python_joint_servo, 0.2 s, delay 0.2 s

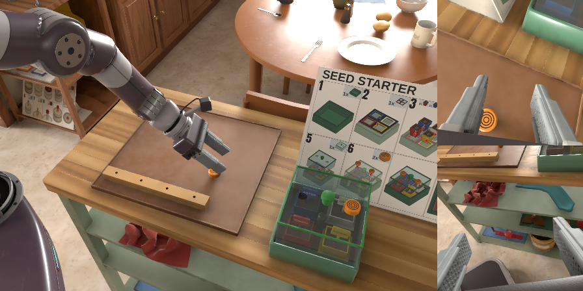R joints 53 47 15 129 65 55 -8, 290 -217 1024, 33 80 -50, 92 -40 -4, 94. L joints 31 25 81 46 -95 -39 -138, 509 297 941, 59 -37 -71, -53 -85 1, 50. Torso joints 833. Base. Camera 284 -286 1609, 25 66 -71, 92 -39 -4
right.servo_j([0.926, 0.818, 0.256, 2.246, 1.136, 0.961, -0.146])
right.gripper.move(0.094)
left.servo_j([0.546, 0.437, 1.407, 0.810, -1.659, -0.681, -2.404])
left.gripper.move(0.050)
torso.move(0.833)
base.move(0.000, 0.000, 0.000)

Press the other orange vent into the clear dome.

right.servo_j([0.924, 0.819, 0.256, 2.245, 1.137, 0.961, -0.146])
left.servo_j([0.662, 0.486, 1.412, 0.786, -1.692, -0.707, -2.462])
